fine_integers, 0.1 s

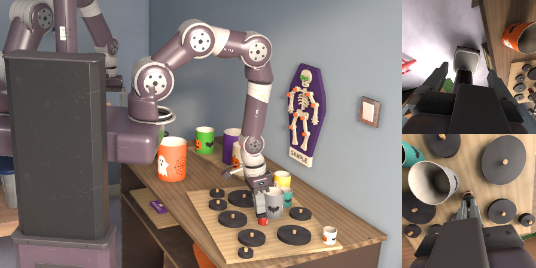R 163 -509 64, 6 -18 -98, -96 -30 0, 9. L 414 22 274, 0 0 -100, 0 -100 0, 94. Base. Camera -1300 -417 807, 94 6 -33, 8 -100 3
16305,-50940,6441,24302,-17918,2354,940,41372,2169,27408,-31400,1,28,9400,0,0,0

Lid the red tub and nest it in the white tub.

16500,-51464,6228,24301,-17916,2362,32,41360,2171,27409,-31409,0,15,9400,1,0,0
